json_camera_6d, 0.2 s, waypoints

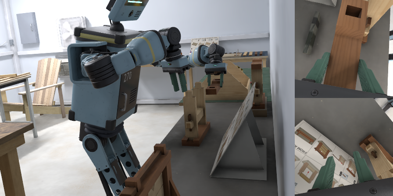R 130 -38 1341, 24 94 24, -58 -7 81, 36. L 366 -70 1828, -10 94 -33, -93 3 36, 53. Base. Camera 561, -9 -97 -22
{"right": {"position": [0.130, -0.038, 1.341], "rotation": [-0.781, 0.333, -0.528, -0.578, -0.067, 0.813], "gripper": 0.036}, "left": {"position": [0.366, -0.070, 1.828], "rotation": [-0.352, -0.345, -0.870, -0.931, 0.031, 0.364], "gripper": 0.053}, "base": [0.000, 0.000, 0.000]}

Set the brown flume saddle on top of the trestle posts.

{"right": {"position": [0.130, -0.038, 1.341], "rotation": [-0.781, 0.334, -0.528, -0.578, -0.067, 0.813], "gripper": 0.036}, "left": {"position": [0.361, -0.088, 1.769], "rotation": [-0.350, -0.350, -0.869, -0.932, 0.034, 0.362], "gripper": 0.041}, "base": [0.000, 0.000, 0.000]}
